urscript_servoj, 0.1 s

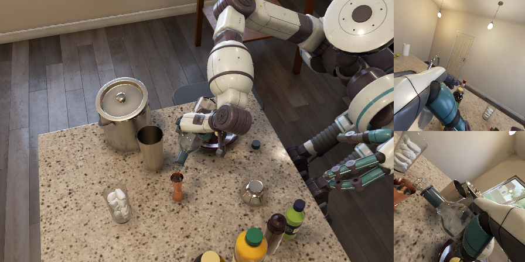R joints 153 5 -112 89 -96 109 -76, 746 51 135, -11 -37 -92, 80 -58 14, 41, tips 22 23 151, 29 85 152, 6 84 154. L joints 55 82 42 126 81 -91 92, 522 457 448, 64 -50 -58, -68 -72 -12, 119, tips 21 13 152, 30 -130 154, 6 -130 154. Torso joints 324. Camera 975 824 1107, -19 -62 -76, -96 29 1
servoj([2.6701, 0.0847, -1.9462, 1.5516, -1.6668, 1.8950, -1.3337]) # right
rq_move(167) # right
set_thumb([0.022, 0.023, 0.151]) # right
set_index([0.029, 0.085, 0.152]) # right
set_middle([0.006, 0.084, 0.154]) # right
servoj([0.9593, 1.4264, 0.7327, 2.2041, 1.4167, -1.5848, 1.6070]) # left
rq_move(0) # left
set_thumb([0.021, 0.013, 0.152]) # left
set_index([0.030, -0.130, 0.154]) # left
set_middle([0.006, -0.130, 0.154]) # left
set_torso([0.324])

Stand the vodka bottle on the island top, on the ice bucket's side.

servoj([2.6714, 0.0860, -1.9446, 1.5559, -1.6715, 1.8915, -1.3238]) # right
rq_move(199) # right
set_thumb([0.022, 0.052, 0.146]) # right
set_index([0.029, 0.067, 0.149]) # right
set_middle([0.007, 0.069, 0.146]) # right
servoj([0.9599, 1.4258, 0.7338, 2.2048, 1.4172, -1.5861, 1.6071]) # left
